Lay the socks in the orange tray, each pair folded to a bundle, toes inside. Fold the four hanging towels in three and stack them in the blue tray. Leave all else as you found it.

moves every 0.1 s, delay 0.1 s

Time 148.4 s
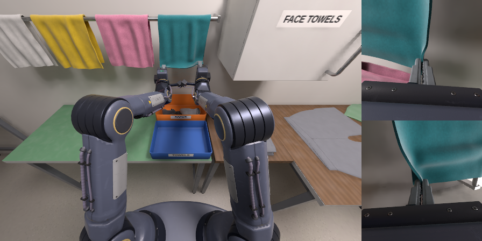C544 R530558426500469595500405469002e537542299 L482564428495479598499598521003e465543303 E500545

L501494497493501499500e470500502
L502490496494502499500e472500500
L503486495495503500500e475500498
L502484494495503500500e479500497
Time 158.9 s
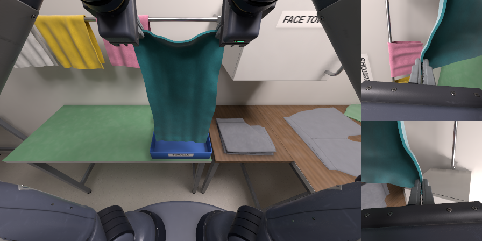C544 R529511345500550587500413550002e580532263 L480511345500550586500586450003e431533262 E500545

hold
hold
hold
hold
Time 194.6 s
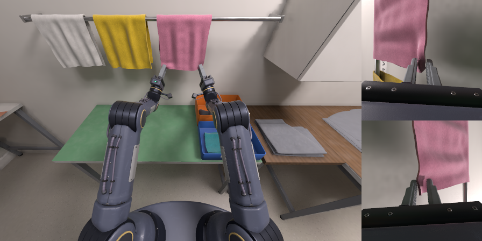C544 R532564431468437571500426433018e543561322 L483564432533437570500575567017e465562322 E500545

R500499498500500500491 L500500498500500500491
R500499498500500500491 L500500498500500500491
R500499498500500500491 L500499499501500500494
L500498499501500500494
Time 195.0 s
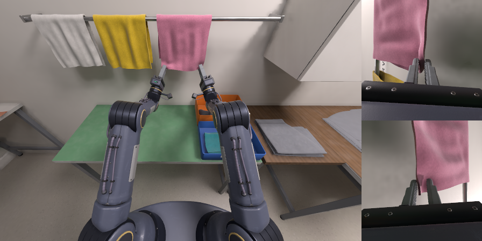C544 R532564431468437571500425433018e543561322 L483565432533437570501575567011e465561322 E500545

hold
R500499499501500500491
hold
L500499499500500500490
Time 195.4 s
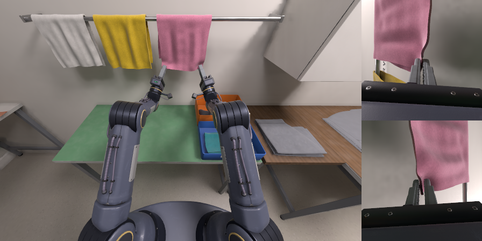C544 R532564431468437570500426433009e543561322 L483564432533437570501574567005e465562323 E500545

hold
hold
hold
hold
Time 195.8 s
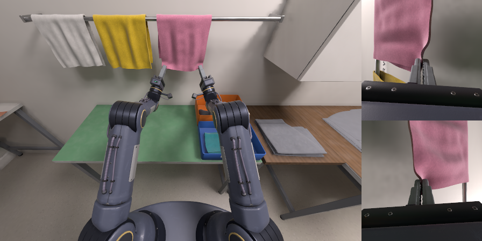C544 R532564431468436570500426433003e543561322 L483564432533437570501574567004e465562323 E500545

hold
hold
hold
hold
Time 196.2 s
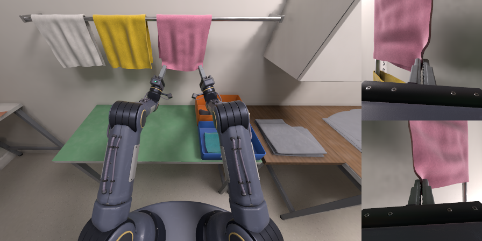C544 R532564431468436570500426433003e543561322 L483564432533437570501574567004e465562323 E500545

hold
hold
hold
hold
hold
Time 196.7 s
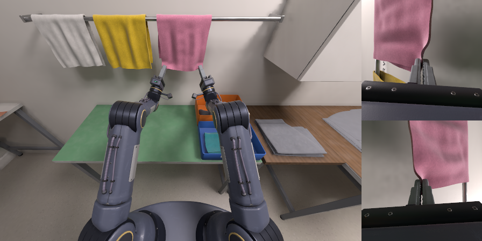C544 R532564431468436570500426433003e543561322 L483564432533437570501574567004e465562323 E500545

hold
R500495492494500500500 L500495491494500500500
R500491485488500500500 L500491484488500500500
R500486478486500500500 L500486477486500501500
R500488478485500499500 L499487478485500501500
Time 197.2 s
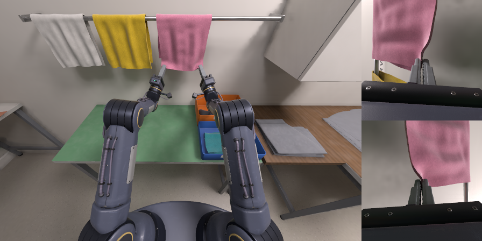C544 R532563428468442575500421439003e544555317 L483563429533442575501579561004e464556317 E500545

R500489479485499500500 L499488479485500500500
R500488478485499500500 L499488477485500500500
R500488477485500500500 L500488476485501500500
R500488476486500500500 L500487475485501500500
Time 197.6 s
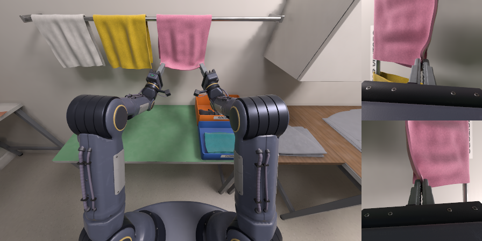C544 R532558420467459585500410457003e548542302 L482558420533459585500590543004e460542302 E500545

R500487474485500500500 L500487474485500501500
R500487473483500500500 L500487472484500501500
R500486470482500500500 L500486470483500500500
R500487469483499500500 L499486469483500500500
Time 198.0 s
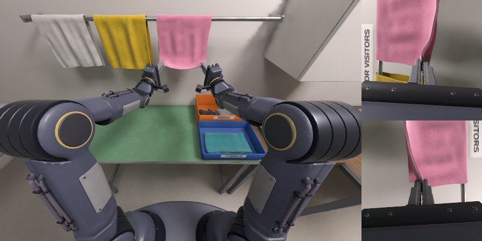C544 R532553409468479592500402478002e557533284 L482553409534479592500597522004e451534284 E500545

R500487469483499500500 L499487469483500500500
R500486468483500500500 L499486468482500500500
R499486468483500500500 L500485468482501500500
R500485469483500500500 L500485469483501501500
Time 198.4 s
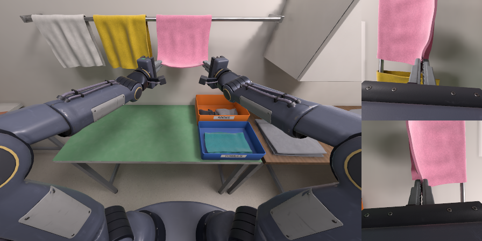C544 R532548397467502594501400502002e572531267 L482547397533502594500600498004e440531268 E500545

R501482469486500500500 L499483469486500501500
R499481468489500500500 L501481470489500500500
R498480470491500500500 L500479471491500500500
R500479473491500500500 L500479473491500500500
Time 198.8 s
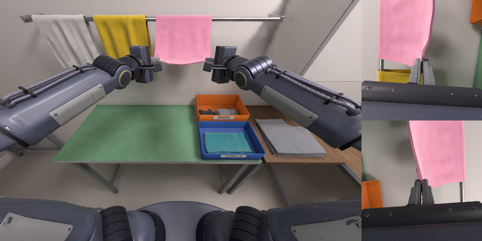C544 R532540384467520592501402521002e583533259 L482540385534520592500598478004e430533259 E500545

R500478473491500500500 L499478472491500500500
R500478472491500500500 L500478472491500500500
R499479472491500500500 L500478473492500500500
R500479472492499500500 L500479472492500500500
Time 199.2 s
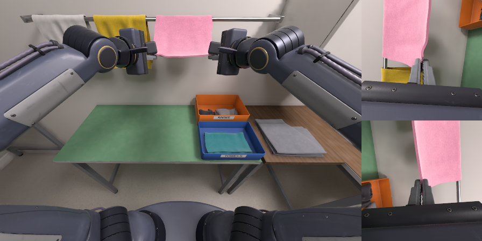C544 R532532374467531589501406533002e588535256 L482532374534531589500594467004e425535256 E500545

R500479472494499500500 L499480472493500500500
R500480472495500500500 L500480472495500501500
R500481472496501500500 L500481473496500501500
R499481473496500500500 L499481472496500500500
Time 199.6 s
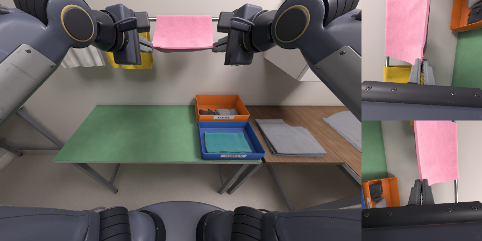C544 R533523362467540586500409542002e591536254 L482523362534540585500591458004e423535255 E500545

R500481473496500500500 L499481472496500500500
R500482472496500500500 L500481472496500500500
R500483472496500500500 L500483473496500500500
R500484474496500500500 L500484474496500500500
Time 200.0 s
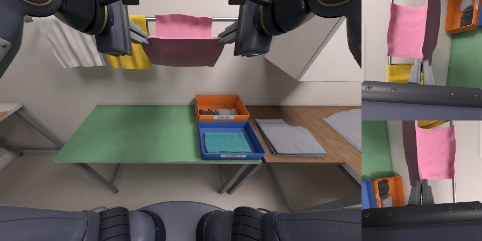C544 R533516351467544583501412547002e592537254 L481515351534544583500588453004e421536254 E500545

R500490483 L500490483
hold
hold
hold
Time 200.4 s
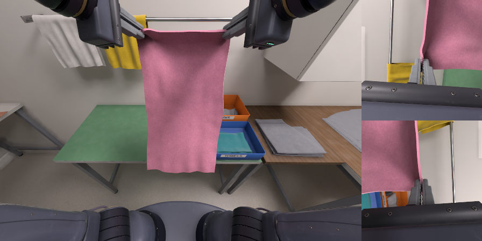C544 R533511344467547582500413550002e592537255 L481511344534547582500587450004e421536255 E500545

hold
hold
R499500500 L500500500
hold
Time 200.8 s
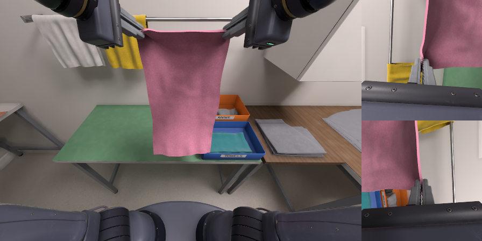C544 R533512344467547582501413550002e592537254 L481511344534547582500587450004e421536255 E500545

hold
hold
hold
hold
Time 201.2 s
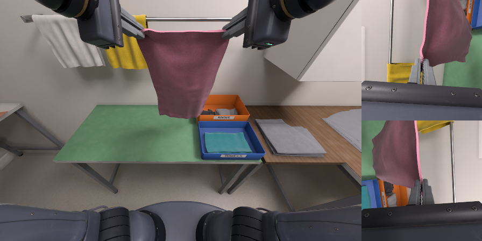C544 R532512344467547582501413550002e592537255 L481511345534547582500587450004e421536255 E500545

hold
hold
hold
hold
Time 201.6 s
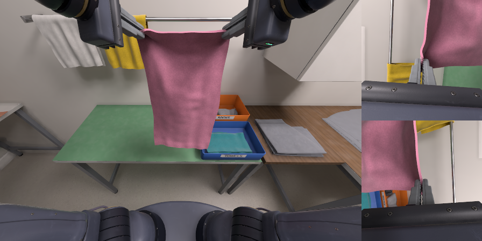C544 R532512344467547582501413550002e592537255 L481511345534547582500587450004e421536255 E500545

hold
hold
hold
hold
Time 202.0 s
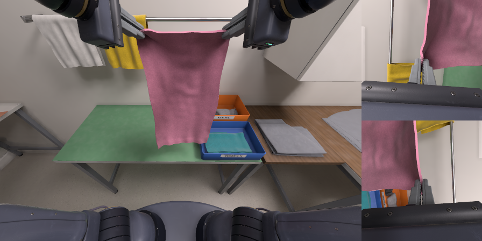C544 R532512344467547582501413550002e592537255 L481511345534547582500587450004e421536255 E500545

B500499500
B500493500
B500481499
B499468498
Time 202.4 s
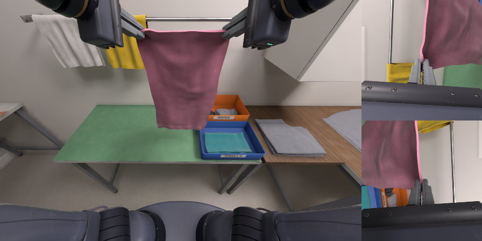C544 R532512344467547582500413550002e592537255 L481511345534547582500587450004e422536255 E500545

B499457498
B499447498
B499440498
B498435497
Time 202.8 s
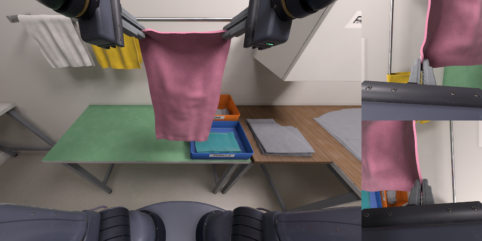C544 R533512344467547582501413550002e592537254 L482511345534547582500587450004e422536255 E500545

B498433497
B498435497
L498500499 B499438497
B499443497
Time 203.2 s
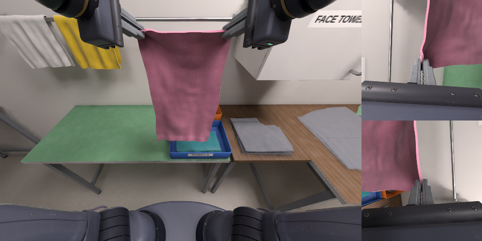C544 R532512344467547582501413550002e591537255 L481511345534547582500587450004e421536255 E500545

B499454498
B499464498
B499477499
R496499499 B500488500
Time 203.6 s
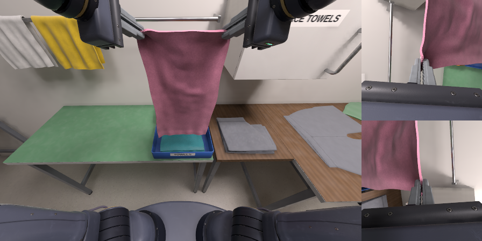C544 R532512344467547582501413550002e591537255 L481511345534547582499587450004e420536254 E500545

hold
hold
hold
hold
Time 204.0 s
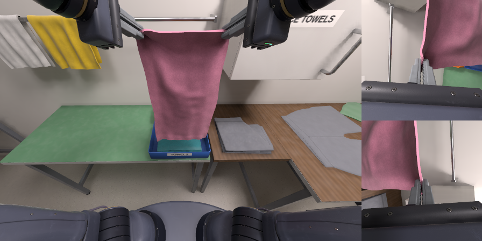C544 R532512344467547582500413550002e592537255 L481512345534547582500587450004e421536254 E500545

hold
hold
hold
hold
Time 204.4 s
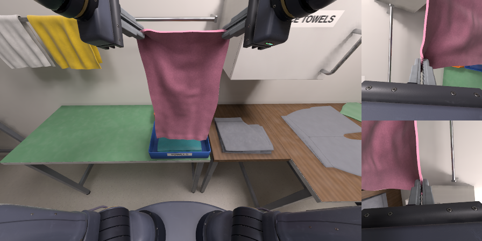C544 R532512344467547582501413550002e592537255 L481512345534547582500587450004e421536254 E500545

hold
hold
hold
hold
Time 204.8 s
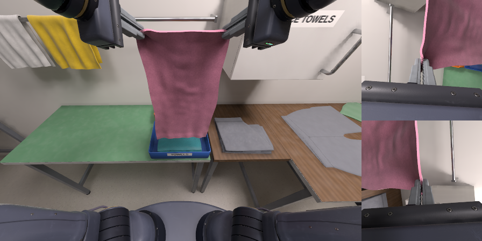C544 R532512344467547582501413550002e592537255 L481512345534547582500587450004e421536254 E500545

hold
hold
hold
hold
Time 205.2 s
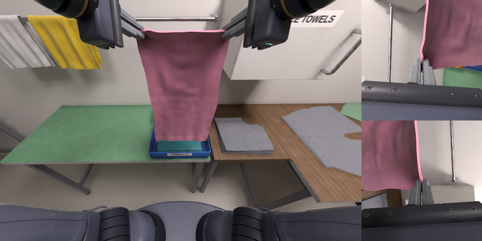C544 R532512344467547582501413550002e592537255 L481512345534547582500587450004e421536254 E500545

hold
hold
hold
hold
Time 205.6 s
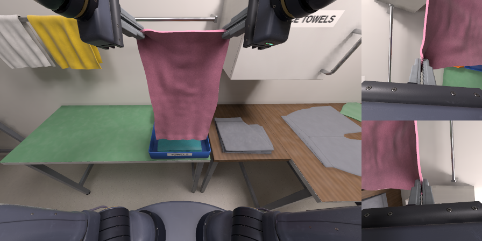C544 R532512344467547582501413550002e592537255 L481512345534547582500587450004e421536254 E500545

hold
hold
hold
hold
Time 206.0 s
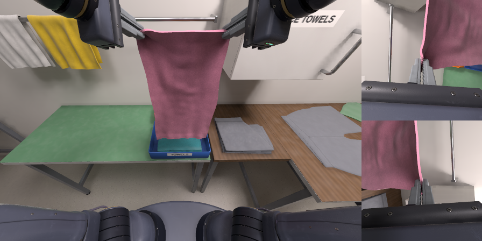C544 R532512344467547582501413550002e592537255 L481512345534547582500587450004e421536254 E500545

hold
hold
hold
hold
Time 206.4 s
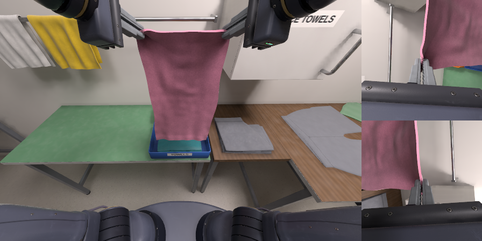C544 R532512344467547582501413550002e592537255 L481512345534547582500587450004e421536254 E500545

hold
R499500508499500500500 L499500508499500500500
R497500517498500500500 L497500517497500500500
R497501523497500500500 L497501522496499500500
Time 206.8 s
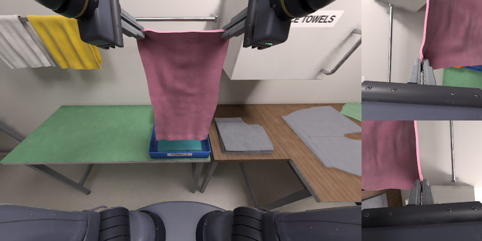C544 R532512345467547582501414550002e591536255 L481511346534547581500587450004e422536255 E500545

R498501522497500500500 L497502520497499500500
R498502520497500500500 L498502518498499500500
R497502518497500500500 L497502518497500500500
R497502518497499500500 L498502517497500500500
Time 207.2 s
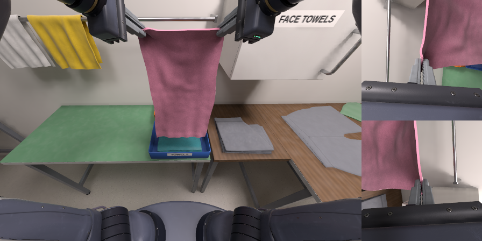C544 R531512355467551579500416554002e583533259 L480512354533551580500584446004e428533258 E500545

R498503518497499500500 L498503517497499500500
R498504516497500500500 L498503516497499500500
R498504515497500500500 L498504515497499500500
R499504515497500500500 L498504514497500500500
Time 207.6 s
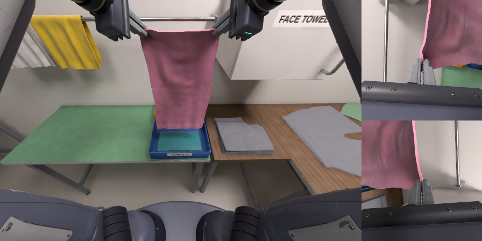C544 R530514362466555577500419558002e577532263 L479514362533554577500582442004e434532262 E500545

R499503514497500500500 L499504513497500500500
R499504513497500500500 L499504513497499500500
R499504512497500500500 L499504512497499500500
R499505511497500500500 L499504511497500500500
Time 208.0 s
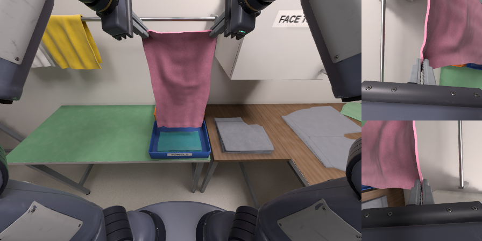C544 R529516369466558574500421562002e572531269 L478516368532558575501579439004e439531267 E500545

R499505511497499500500 L499505511497500500500
R500506511498499500500 L500506511497499500500
R500507511498500500500 L500508510497499500500
R500509509498500500500 L500509509497500500500
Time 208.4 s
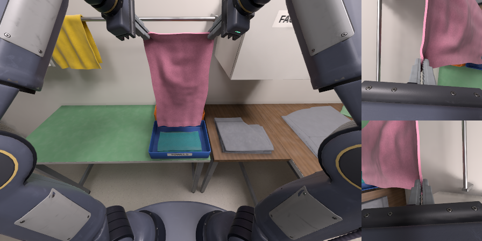C544 R529518374466561571499424565002e568531274 L478518373532561573501576435004e443531272 E500545

R499511510497500500500 L500511509
R500513509497500500500 L500512509498500500500
R500513507 L500513508497500500500
R500513505498500500500 L500514506497500500500
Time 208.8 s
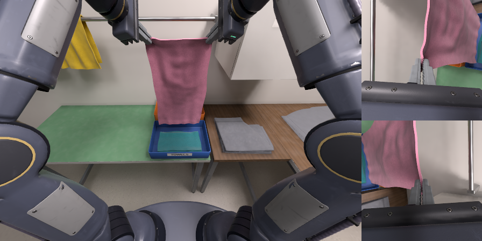C544 R529523379466564569499426567002e566532277 L478523378532563571501574433004e444531275 E500545

R500513503497500500500 L500514503497500500500
R500513502 L500512501
R500513501 L500512500499500500500
R500512500499500500500 L500512500499500500500
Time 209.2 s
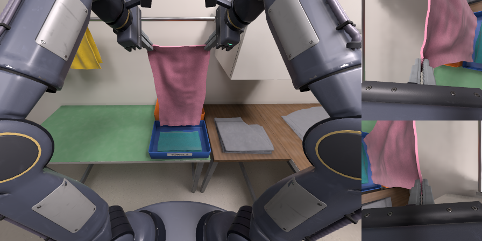C544 R529529381466566567499428570002e567532278 L478529380532566568501572430004e444532276 E500545

R500511499 L500512499498500500500
R500507499499500500500 L500508499
hold
hold
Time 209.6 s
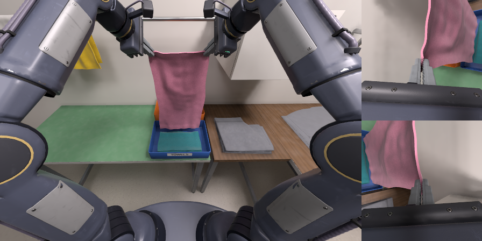C544 R529533381466566566499429571002e568532276 L478533381532567567501571429004e443532274 E500545

hold
hold
hold
hold
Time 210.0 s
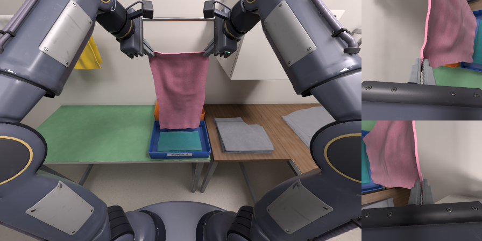C544 R529534381466567566499429571002e568532276 L478534381532567567501571429004e443532274 E500545

R500499498 L500498498
hold
hold
L500500499
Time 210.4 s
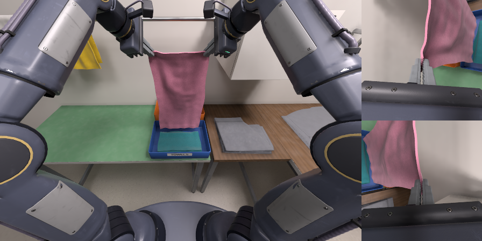C544 R529533381466567566499429571002e568532276 L478533380532567567501571429004e443532274 E500545

hold
hold
hold
hold
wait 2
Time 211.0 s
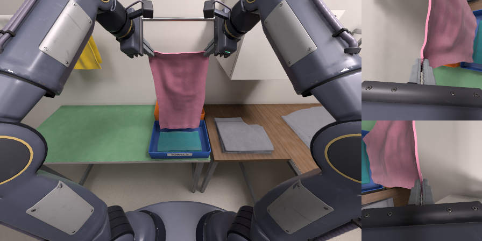C544 R529533381466567566499429571002e568532276 L478533381532567567501571429004e443532274 E500545

hold
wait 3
R501501497 L500501496
R501502495 L500503494
R500503493 L500503493
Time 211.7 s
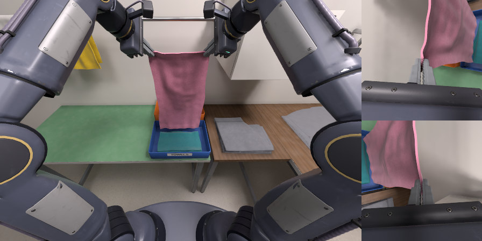C544 R529534381466567566499429571002e569532276 L478534380532567567501571429004e442532274 E500545

R500503494 L500503495
R500504495 L500504496
R500504497 L500504497
R500504498 L500504497
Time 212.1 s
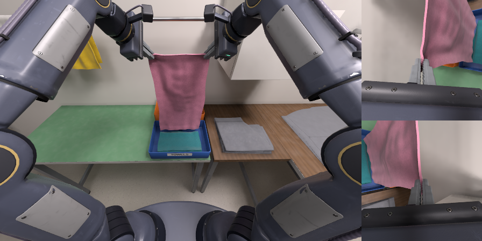C544 R529535379466567566499429571002e570532274 L478535379532567567501571429004e441531272 E500545

R500504499 L500504498
R500504499 L500505499
R500505498 L500505499
R501504498 L500504499
